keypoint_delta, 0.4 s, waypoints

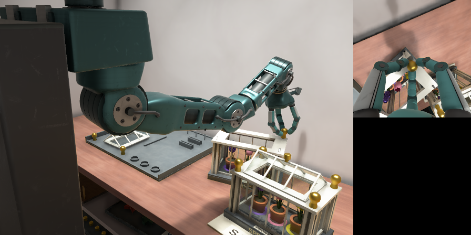R 392 386 962, 26 96 -9, -8 -7 -99, 20, tips 0 -18 152, 16 9 152, -16 9 152. Base. Camera 573, 1 34 94, 100 -2 0

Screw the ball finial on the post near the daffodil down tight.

R512500518490499445464501486t500507497i489494494m509495496 B500500500
